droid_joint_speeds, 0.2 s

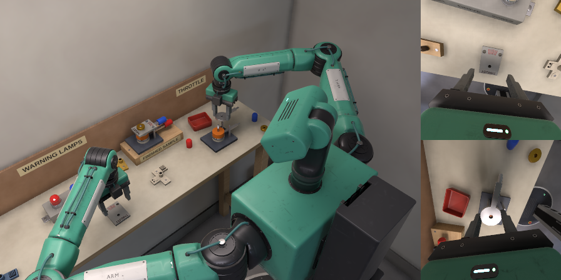R joints 107 43 -100 103 -78 89 -52, 576 -201 111, 0 0 -100, -94 -35 0, 45. L joints 85 63 -77 115 92 -98 55, 514 315 68, 1 -1 -100, 4 -100 1, 76. Torso joints 557. Base. Camera -247 549 1041, 55 -46 -69, -66 -75 -2

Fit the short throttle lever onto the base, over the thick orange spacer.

[0.00, -0.01, 0.00, 0.01, 0.00, 0.00, 0.02, 0.68, 0.00, 0.00, 0.00, 0.00, 0.00, 0.00, 0.00, 0.31, 0.000, 0.000, 0.000, 0.00]
